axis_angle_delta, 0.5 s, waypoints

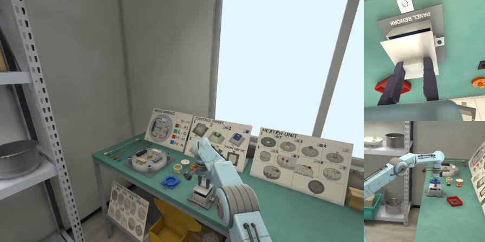R 713 252 928, 0 0 -100, 38 92 0, 31. Base. Camera 31 204 1473, 93 20 -31, 21 -98 0

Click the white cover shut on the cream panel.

position: 0.0 0.0 -1.4; rotation: 0.21 -0.98 0.01 2.5; gripper: 0.0
base: 0.0 0.0 0.0
